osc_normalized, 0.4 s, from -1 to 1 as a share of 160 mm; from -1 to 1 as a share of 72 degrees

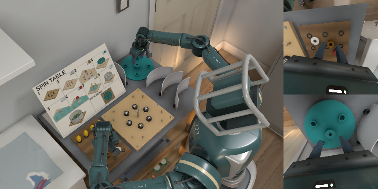R 648 -337 76, 17 -3 -98, 17 99 0, 56. L 452 214 50, 0 0 -100, 50 86 0, 35. Base. Camera 12 646 1282, 31 -52 -80, -84 -54 2

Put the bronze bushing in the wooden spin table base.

[0.000, 0.000, 0.000, 0.000, 0.000, 0.000, -0.03, -0.002, 0.001, -0.125, 0.000, 0.000, 0.000, 0.37, 0.000, 0.000, 0.000]
